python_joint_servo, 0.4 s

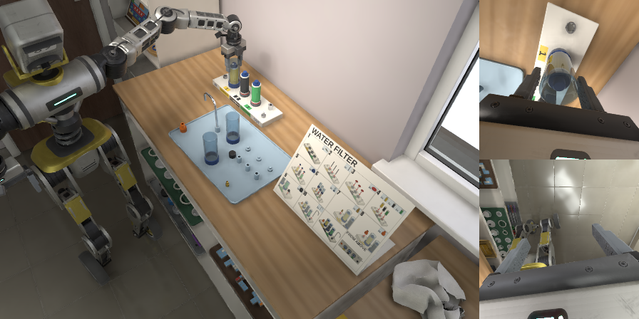R joints -12 112 32 132 -61 89 -129, 288 -283 298, 0 0 -100, 0 -100 0, 110. L joints 65 106 -90 52 -70 76 117, 130 760 142, 0 0 -100, 11 99 0, 63. Torso joints 452. Base. Camera 1129 -305 1111, -45 50 -74, 74 67 0
right.servo_j([-0.204, 1.954, 0.563, 2.309, -1.069, 1.556, -2.258])
right.gripper.move(0.110)
left.servo_j([1.142, 1.855, -1.564, 0.907, -1.223, 1.330, 2.044])
left.gripper.move(0.063)
torso.move(0.452)
base.move(0.000, 0.000, 0.000)

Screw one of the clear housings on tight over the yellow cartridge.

right.servo_j([-0.202, 1.953, 0.564, 2.307, -1.066, 1.559, -2.260])
left.servo_j([1.117, 1.856, -1.549, 0.909, -1.212, 1.328, 2.710])
left.gripper.move(0.051)
torso.move(0.451)
